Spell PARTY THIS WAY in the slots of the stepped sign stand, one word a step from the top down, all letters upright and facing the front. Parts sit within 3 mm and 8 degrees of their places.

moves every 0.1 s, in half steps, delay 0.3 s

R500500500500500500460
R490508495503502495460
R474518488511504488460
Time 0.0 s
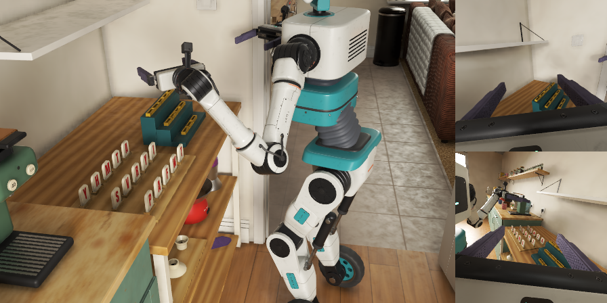C527 R521611688434507425425496566128e611666731 L451602590457507590590494544128e527655540

R460526482517506480500
R450532477520508474500
R448536474522510473460
R448536474522510473460
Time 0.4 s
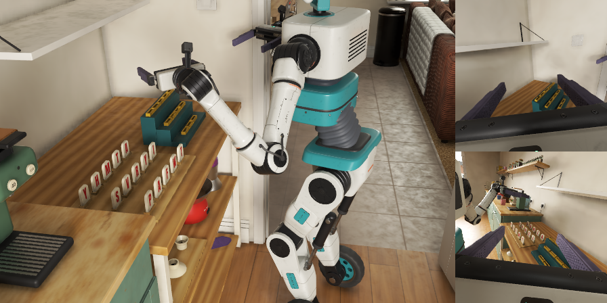C527 R517614686433515427426497567120e609665733 L451602590457507590590494544128e527655540

R448536477522510473460
R448536477523510472475e408456504
R449536475523510472500
R449534475523510472500
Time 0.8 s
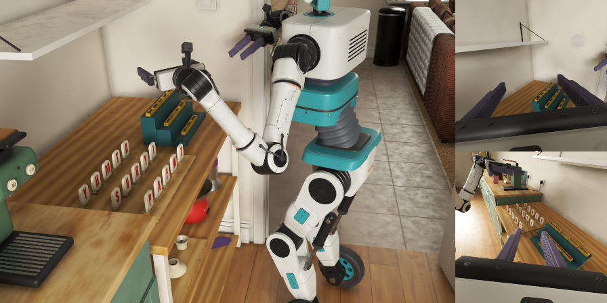C527 R505622680434540436431501572039e594656741 L451602590456507590590494544128e527655540

R450534477522510473500
R450534477522510473500
R452534476522510473500
R453532477522510473500
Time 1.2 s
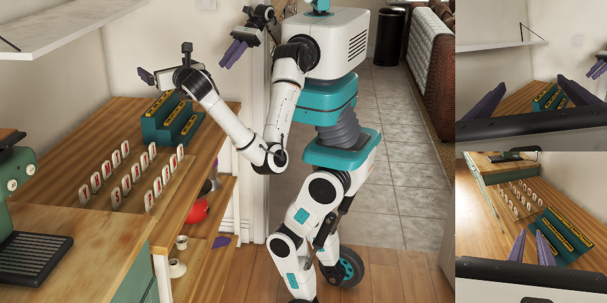C527 R494629675441563450437502577024e574645741 L451602590456507590590494544128e527655540

R453532477522508473500
R453532477522508473500e436432458
R457528479520508477500e447432461
R464520484515508481500
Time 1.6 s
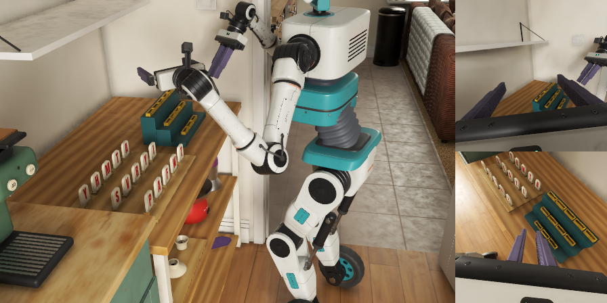C527 R483637670453581465443502582024e557633734 L451602590456507590590494544128e527655540

R477512489511504488500
R490506495505502496500
hold
hold
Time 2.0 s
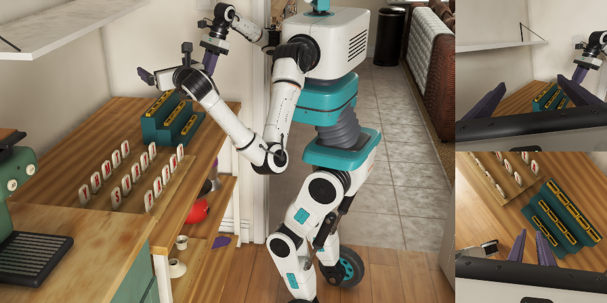C527 R475642666467592480448500585024e545620724 L451602590456507590590494544128e527655540

hold
B500500502
B500500507
B500500514
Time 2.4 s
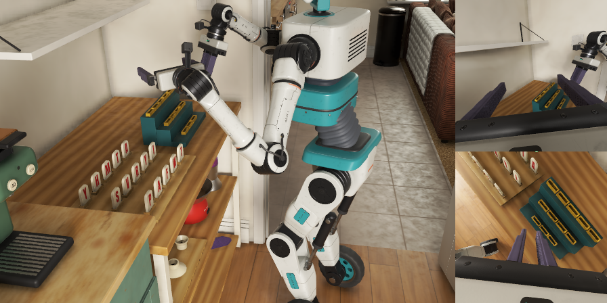C527 R474643666468593481448500586024e544619722 L451602590457507590590494544128e527655540

B500500521
B500500528
L502500499 B500500535
B500500541
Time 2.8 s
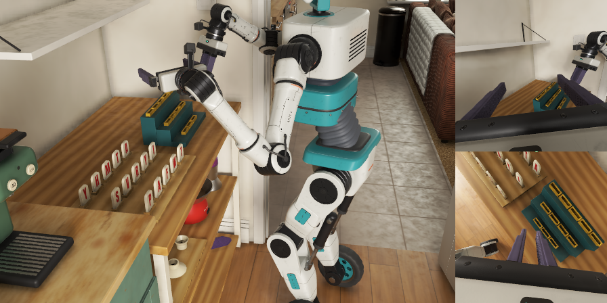C527 R473643662468593480446500584024e542619722 L452602586454507588588494546128e529655539

R500500497 L500500497 B500500547
B500500552
B500500558
B500500563
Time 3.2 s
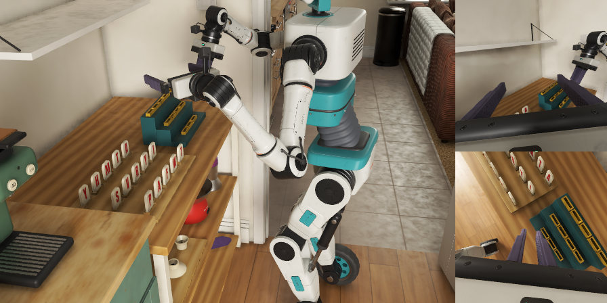C527 R471643649471593476437500577024e533619716 L459602571444507583583494556128e539655533

B500500567
B500500571
B500500574
L502500499 B500500577
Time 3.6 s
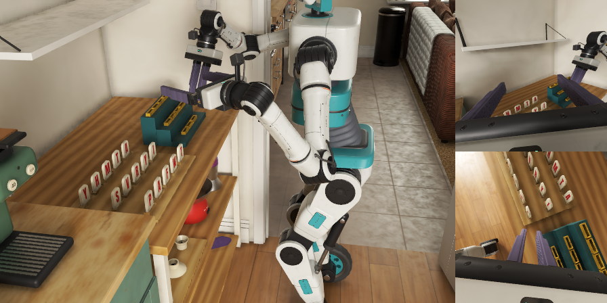C527 R470643627475593471424500564024e520619705 L472602548430507571571494570128e557655525

B500500580
B500500582
R502500499500498500500 B500500583
B500500583
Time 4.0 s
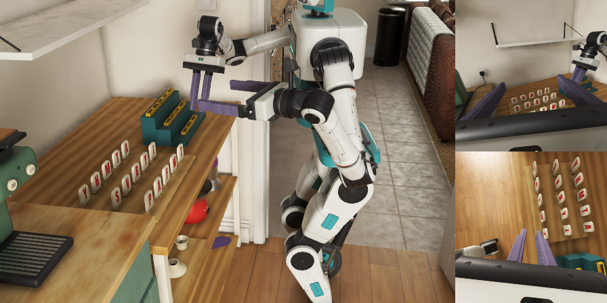C527 R475643599483593467411500545024e505619687 L495602523416507553553494585128e583655521

B500500583
B500500583
B500500582
B500500580
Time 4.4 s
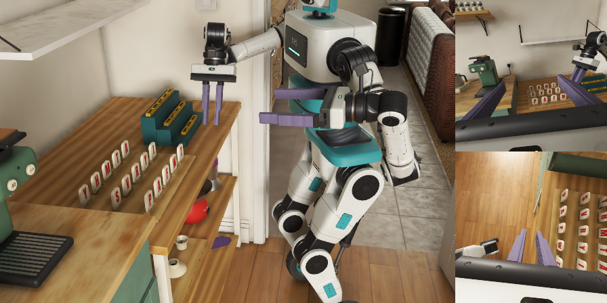C527 R488643571492593463402500520024e495618664 L526602503405507530530494595128e611655523

B500500577
B500500574
B500500571
B500500567
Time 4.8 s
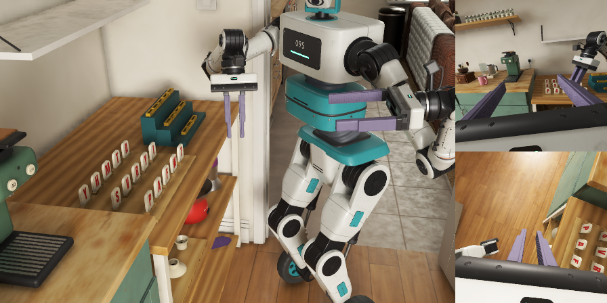C527 R506643548501593463400500496024e490618639 L561602491400507506505494600128e638655531

B500500563
R497500500 B500500558
L497500500 B500500552
B500500546
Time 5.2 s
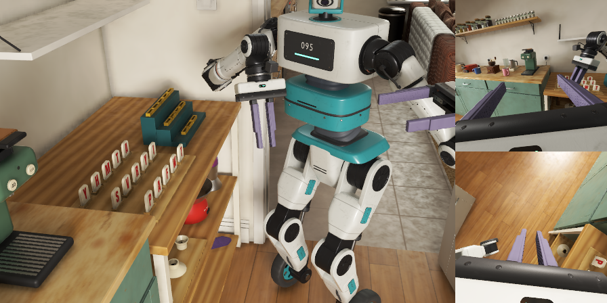C527 R527643532509593464403500474024e492618617 L592602488401507484484494599128e659655544

B500500540
B500500534
B500500528
R498500501 B500500521
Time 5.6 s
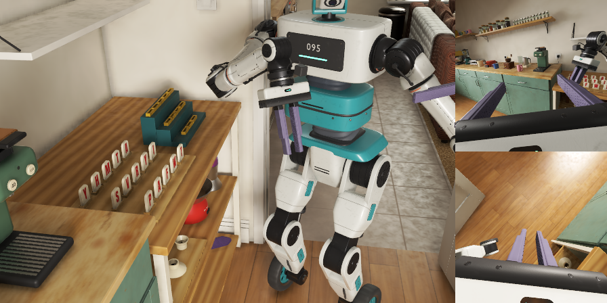C527 R543643523515593465408500460024e495618602 L614602490405507469469494595128e673655557

L497500500 B500500514
R498500501500502500500 B500500507
B504500502
B513500500
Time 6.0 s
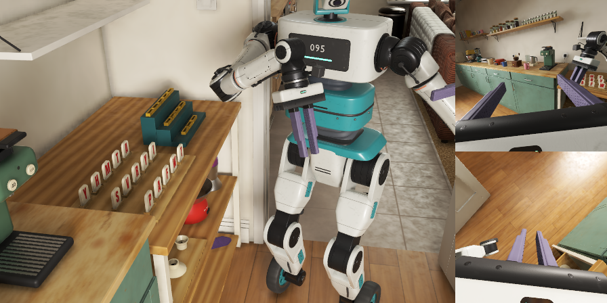C527 R551643520517593467412500453024e499618593 L625602493408507462462494592128e680655565

B526500500
B539500500
R497502497 B549500499
B556500499
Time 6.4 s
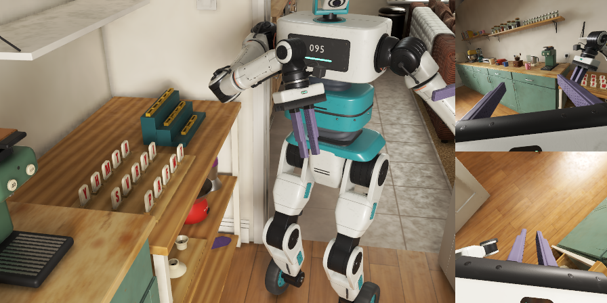C527 R550643517517593466412499453024e498619590 L624601490408507461461494592128e679655564

B561500500
B563500500
B561500500
B555500499
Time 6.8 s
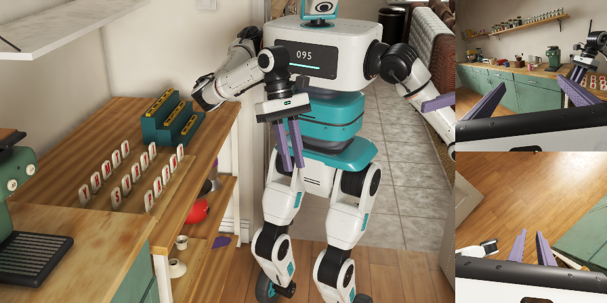C527 R537643499517593466412499453024e486619574 L611602472408507462461494592128e667655547

B548500500
B539500500
B527500500
B514500500
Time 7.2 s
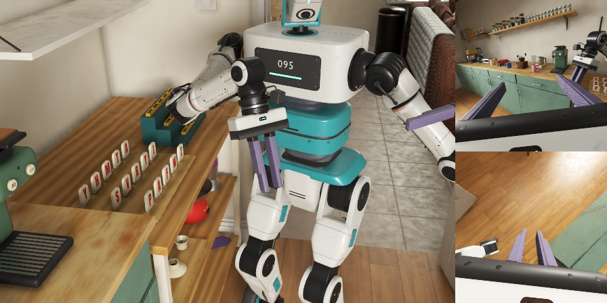C527 R521643478517593467412500453024e470619553 L595602451408507462461494592128e652655526

B503500497
B499500488
B499500476
L496500498 B500500464
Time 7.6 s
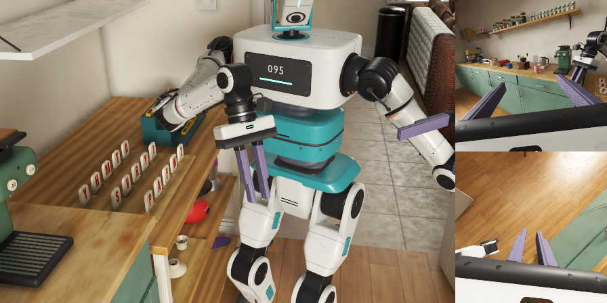C527 R515643470517593467412500453024e463618542 L589602442408507462461494592128e644655515

R497500500 B501500453
R498500501 L497500500 B501500444
R497500500 B500500436
L498500501 B500500430
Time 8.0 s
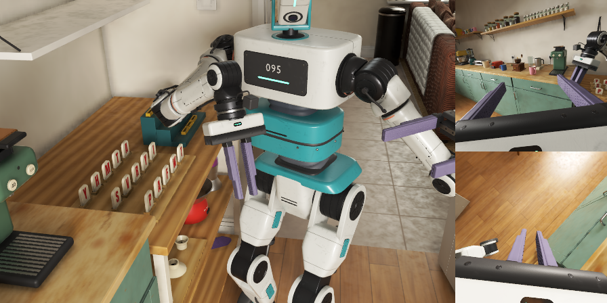C527 R506643474514593465408499461024e460618549 L577602440405507470469494595128e639655510

R498500501 B500500426
L498500501 B500500424
B500500424
B500500427
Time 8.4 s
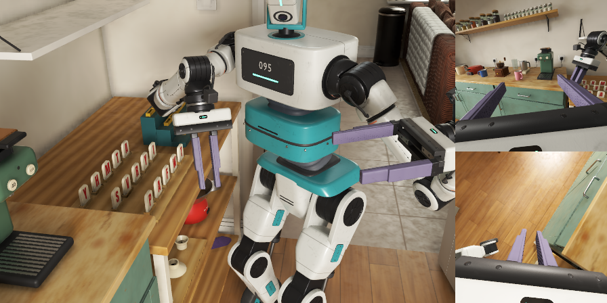C527 R485643486507593463402500480024e455619567 L548602439401507489489494599128e624655495

B500500431
L502500499 B500500438
B500500446
B500500456
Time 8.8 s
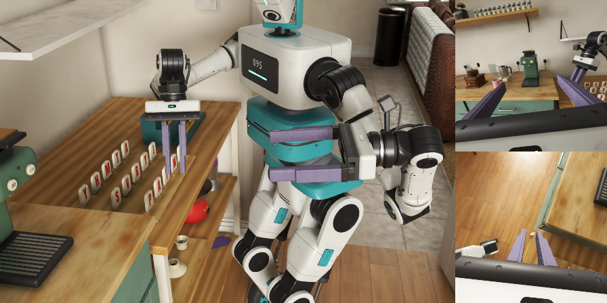C527 R464643504499593462400500503024e454619591 L515602444401507512512494599128e601655481

R502500499 L503500500 B500500467
B500500479
R502500499500500500500 L503500497 B500500491
R502500499 L503500497
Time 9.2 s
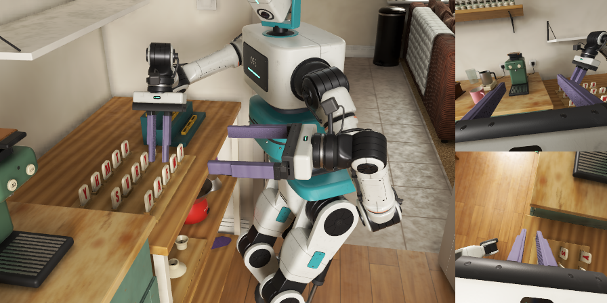C527 R453643519493593463402500518024e456619607 L493602452404507527527494596128e583655474

hold
hold
hold
R489502515
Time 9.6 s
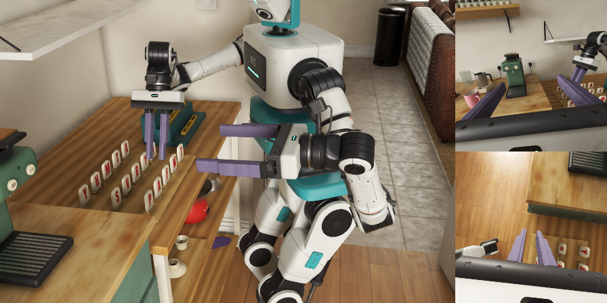C527 R451643521492593463402500521024e457619611 L491602453405507530529494595128e579655473

R478508530
R468526542
R465546544
R474568537
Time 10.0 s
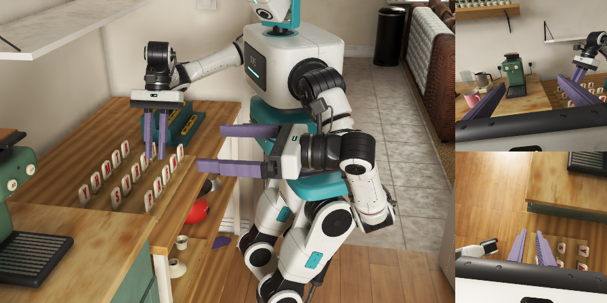C527 R450643523492593463402500521024e457619612 L491602453405507530529494595128e579655474

R481580524
R491572514
R497554505
R500530500
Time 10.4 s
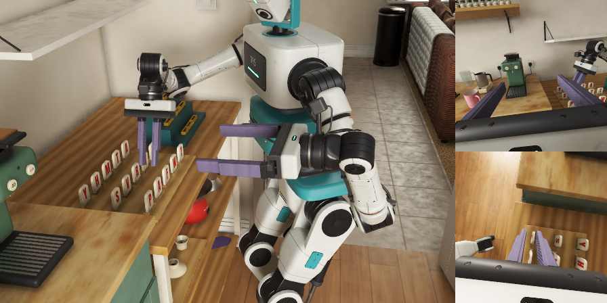C527 R444655532492593463402500521024e456625622 L491602453405507530529494595128e579655474

R500514500
R500506500
hold
hold
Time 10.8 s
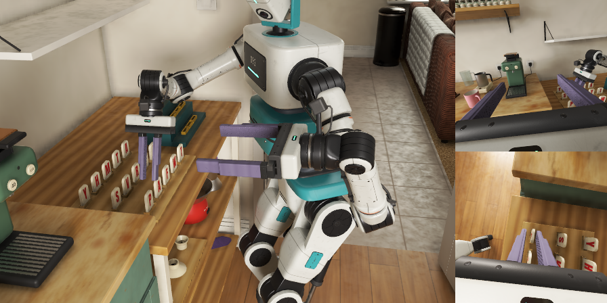C527 R443665533492593463402500521024e458631627 L491602453405507530529494595128e579655474

hold
R492518499e506512500
R484538500e510520502
R487554501
R494560500
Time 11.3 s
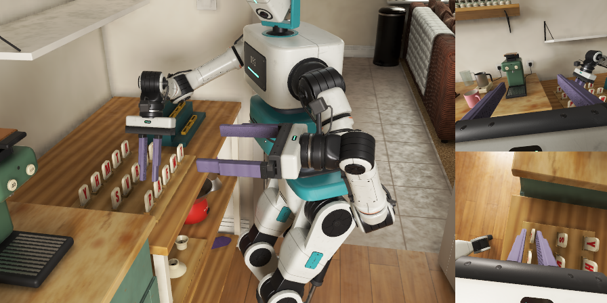C527 R443666533492593463402500521024e458632627 L491602453405507530529494595128e579655474

R498556501
R500542500
R500522500
hold
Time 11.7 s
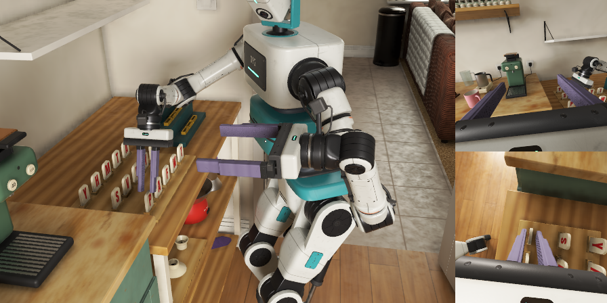C527 R440676533492593463402500521024e460637628 L491602453405507530529494595128e579655474

hold
R500500500500500500476
hold
hold
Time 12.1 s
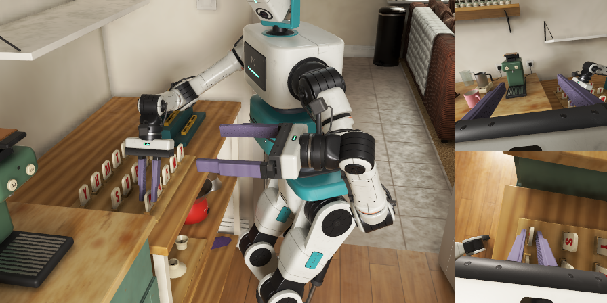C527 R440682533492593463402500521024e461639629 L491602453405507530529494595128e579655474

hold
hold
hold
hold
hold
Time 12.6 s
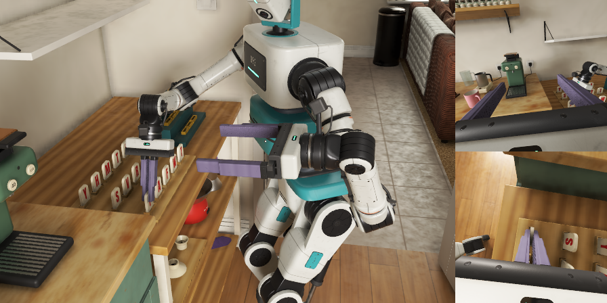C527 R440682533492593463402500521007e461639629 L491602453405507530529494595128e579655474

R500480500
R498456501
R498432507
R496416520
R494418545502500499500
R493430568e486480542
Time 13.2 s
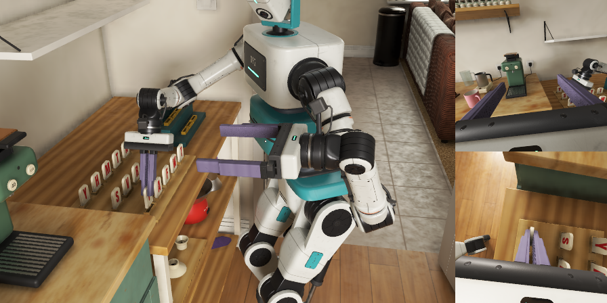C527 R440676533492593463402500521007e460637629 L491602453405507530529494595128e579655474

R490448586
R488464596
R488478601
R488486604
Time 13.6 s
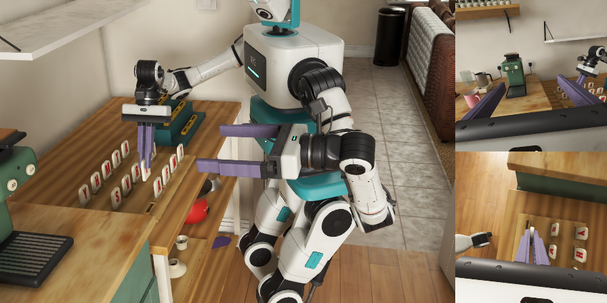C527 R439659544492593463402500521007e456631634 L491602453405507530529494595128e579655474

R489490606e515492596
R489488606e519480600
R488488604e525480595
R488488604
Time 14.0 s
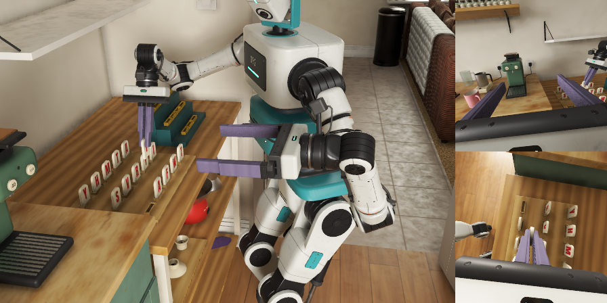C527 R436654567492593463402500521007e457630652 L491602453405507530529494595128e579655474

R488488604
R488488604
R488488604
R488488604
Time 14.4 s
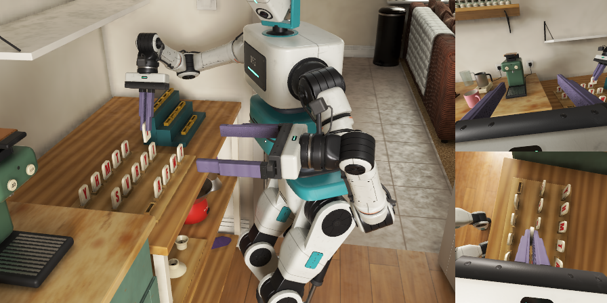C527 R434651590492593463402500521007e463626673 L491602453405507530529494595128e579655474

R488488604502502499500
R488488604
R488488604
R488488604
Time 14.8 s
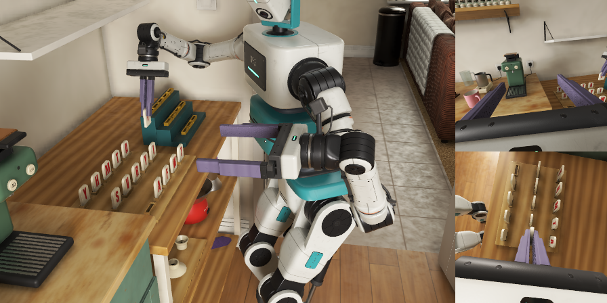C527 R431648613492593463402500521007e473622690 L491602453405507530529494595128e579655474

R488492604500500500500
R489498600
R492508584
R492516563
